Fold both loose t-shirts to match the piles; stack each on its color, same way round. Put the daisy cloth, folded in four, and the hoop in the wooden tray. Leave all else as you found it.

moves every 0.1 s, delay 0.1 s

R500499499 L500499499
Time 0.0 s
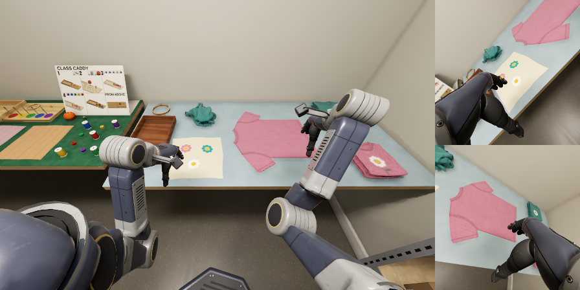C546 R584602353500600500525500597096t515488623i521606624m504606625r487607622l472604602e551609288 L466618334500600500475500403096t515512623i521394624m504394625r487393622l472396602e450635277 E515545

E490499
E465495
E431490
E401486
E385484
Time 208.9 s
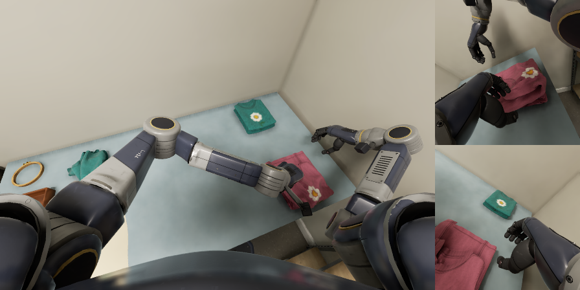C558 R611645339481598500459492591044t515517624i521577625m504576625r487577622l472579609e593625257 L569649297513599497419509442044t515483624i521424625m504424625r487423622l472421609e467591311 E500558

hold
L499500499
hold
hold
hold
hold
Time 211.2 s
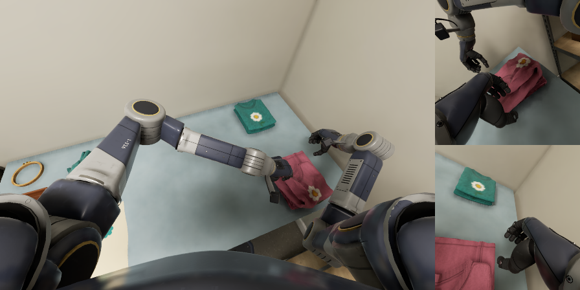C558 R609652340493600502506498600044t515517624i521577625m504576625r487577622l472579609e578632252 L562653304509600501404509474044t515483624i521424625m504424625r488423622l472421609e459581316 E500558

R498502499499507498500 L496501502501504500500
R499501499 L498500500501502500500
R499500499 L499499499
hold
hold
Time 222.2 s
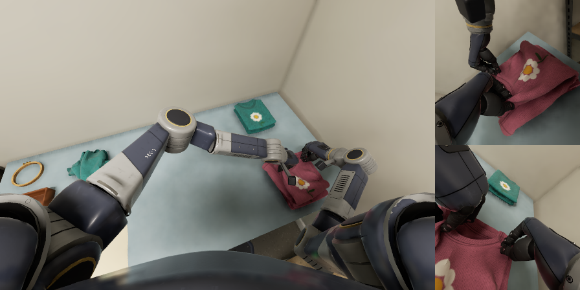C558 R604668335496600504473495596000t516539626i521550626m508549626r487547622l472549610e573633248 L575665320500600500406500465000t514462626i520446627m501449627r487453621l472451609e478584311 E500558

hold
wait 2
R499499500t503536482i498481491m497489494 L498499498t505462482i499520491
R499499501t502523490i499491496m497497496r499507501l499505500 L497499498t503476490i500510495m503504496r499492501l498493501
R498499502t500499497i500509500m496512499r499518501l498517501 L496499498t501502497i501492499m501488499r499480502l498483501
Rt499483499i500518500m499521500r499521500l500524500 L496499498t500518499i500484500m501483499r500478501l499477500
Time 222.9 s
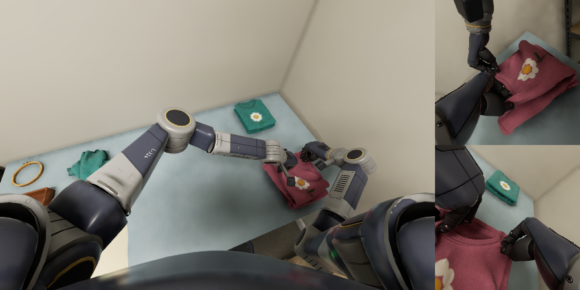C558 R604668335496600504473495596000t516540625i521552626m506551626r487551622l472552610e573633248 L575666319500600500406500465001t515461625i521444626m502446627r487448622l471447610e477584311 E500558

R499499501t499479499i500519499m499519500r501514499l501517499 L496500498t500523500i500482499m502480500r501482499l501484499
R499499501t499483500i500514499m499512499r501508499 L496499498t500517500m502487499r501490498l501491499
R498499501t500494500m499504499r501505500l501504499 L496499498t500506499i500495499m501494499l502494499
R498499501i500501500 L496499498r500498500
R498500502r500502500 L496499498t500499500l501498500
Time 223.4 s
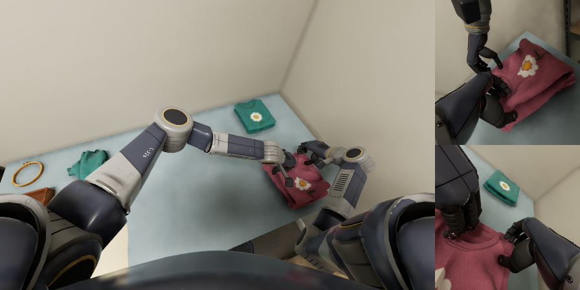C558 R604668336496600504473495596037t515521624i521573625m504572625r487572622l472574609e573633248 L573666319500600500406500465041t515481624i521425625m504425625r487425621l472424609e476584311 E500558

L497499497e500497501
R498499501 L497500498
R498499501 L497499498
R498499502 L496499498
L496499498
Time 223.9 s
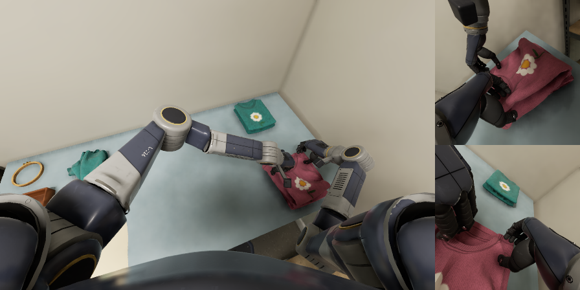C558 R604668338496600504473495596037t515521624i521572625m504572625r487573622l473575609e574633249 L572666318500600500406500465040t515480624i521426625m504425625r487425622l472423609e475583312 E500558

R499499500
hold
hold
R499496500 L499494499
R499493500 L498487498
R498489500 L497481498
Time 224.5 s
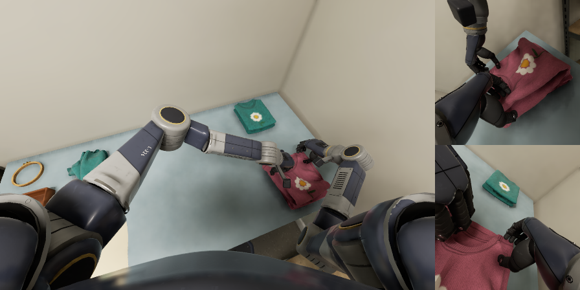C558 R604667338496600504473495596037t515521624i521572625m504572625r487573622l473575609e574633249 L571665318500600500406500465040t515480624i521426625m504425625r487425622l472423609e474583312 E500558

R498486500 L496478498
R499484500 L494481497501499499500e491490505
R499484500e509498501 L491485495501499497500e488492505
R499484499 L486489493502498496500
R500485499 L482490491502498496500
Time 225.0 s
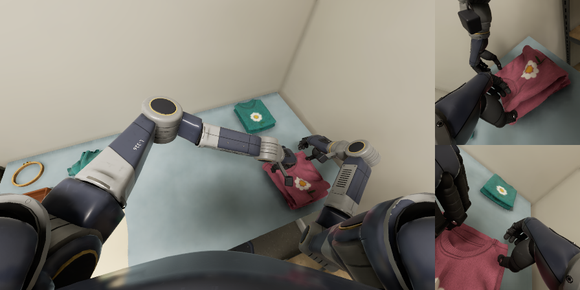C558 R603661339496600504473495596037t515521624i521572625m504572625r487573622l473575609e577632249 L569656317502600501407503464040t515480624i521426625m504425625r487425622l472423609e469578315 E500558

R503485499 L478491489502498496500
R506486499 L474492487501498496500
R509487498 L471494485501498496500e467510499
R510487498 L468495483502498496500e465510497
R511489498 L467496483502498496500
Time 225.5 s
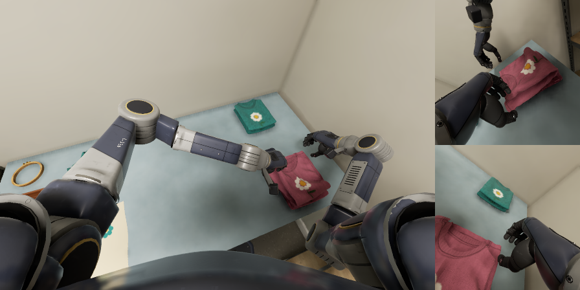C558 R606653338496600504473495596037t515521624i521572625m504572625r487573622l473575609e581631251 L557651311510599505409511460040t515480624i521426625m504425625r487425622l472423609e453582316 E500558

R511490498 L469498484501498497500
R510493498 L475499486501498498500
R507494498 L481499489501499499500
R503497498 L489500494
L496500498500500500500
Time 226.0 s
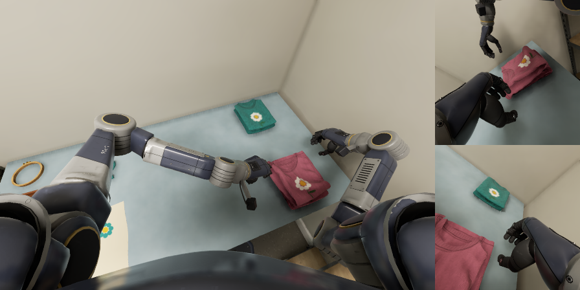C558 R612649338496600504473495596037t515521624i521572625m504572625r487573622l473575609e586629253 L543650304516598508411518457040t515480624i521426625m504425625r487425622l472423609e437590311 E500558

hold
hold
R498499497
R498499493499499500500
R497499491498499500500
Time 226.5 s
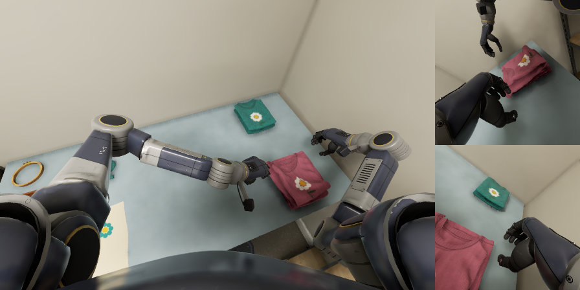C558 R612649337496600504473495596037t515521624i521572625m504572625r487573622l473575609e586629252 L542650304516598508411517457040t515480624i521426625m504425625r487425622l472423609e436590311 E500558

R497499490498499500500
R496500488497499501500
R496500486497499501500
R497500485497499500500
R497500484497499500500
